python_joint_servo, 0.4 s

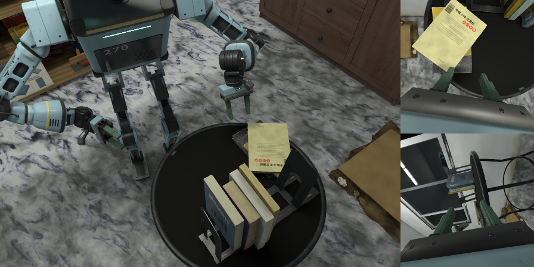R joints 64 58 -108 123 -85 -61 31, 364 -146 65, 84 54 0, 0 -1 -100, 59. L joints 47 47 -17 131 41 -101 -139, 462 312 140, 42 1 -91, 2 -100 -1, 60. Torso joints 374. Base. Camera 1188 -82 1100, -57 19 -80, 35 94 -3
right.servo_j([1.118, 1.004, -1.889, 2.143, -1.487, -1.068, 0.546])
right.gripper.move(0.059)
left.servo_j([0.813, 0.824, -0.293, 2.293, 0.723, -1.771, -2.428])
left.gripper.move(0.060)
torso.move(0.374)
base.move(0.000, 0.000, 0.000)

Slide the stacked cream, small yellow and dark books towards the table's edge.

left.servo_j([0.787, 0.814, -0.330, 2.240, 0.673, -1.699, -2.446])
left.gripper.move(0.023)
